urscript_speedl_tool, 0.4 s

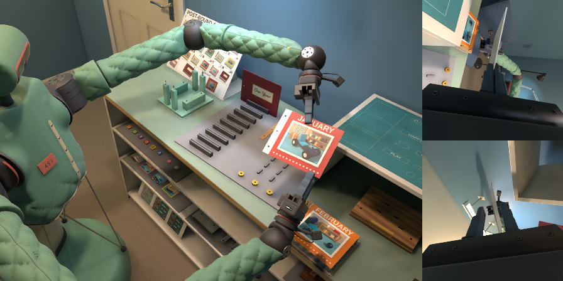R 285 728 654, 50 -57 65, 40 82 41, 31. L 294 647 807, -12 50 -86, -40 -82 -42, 1. Base. Camera 1758, 1 67 74, 100 -1 0

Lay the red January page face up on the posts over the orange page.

speedl(in_tool([-0.002, 0.002, 0.031, 0.02, 0.00, 0.01]), a=5) # right
rq_move(184) # right
speedl(in_tool([0.000, -0.001, -0.001, 0.00, 0.00, 0.00]), a=5) # left
rq_move(255) # left
set_base([0.000, 0.000, 0.000])
